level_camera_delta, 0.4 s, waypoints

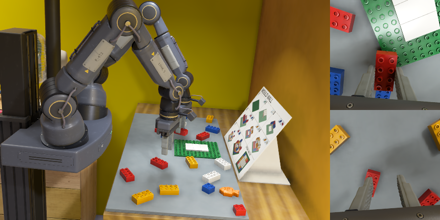R 46 559 1230, 1 100 0, -35 0 -94, 39. L 108 597 1534, -1 100 0, -46 0 -89, 31. Base. Camera 666, 2 32 95, 100 -7 0

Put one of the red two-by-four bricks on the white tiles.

R493507485500503501500 L578501412500466500487 B500500500
